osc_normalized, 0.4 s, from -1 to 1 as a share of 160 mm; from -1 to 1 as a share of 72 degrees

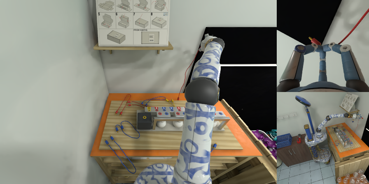R 794 -298 1377, 91 -35 -21, 38 92 10, 0, tips 0 -5 134, 7 3 135, -7 3 135. Base. Head 0 40. Camera 26 151 1602, 76 0 -64, 0 -100 0

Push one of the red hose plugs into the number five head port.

[-0.311, -0.059, -0.201, 0.144, 0.132, -0.038, 1.00, 0.000, 0.000, 0.000, 0.000, 0.000, 0.000, 0.000, 0.000, 0.000, 0.000, 0.000, 0.000, 0.000, 0.000]
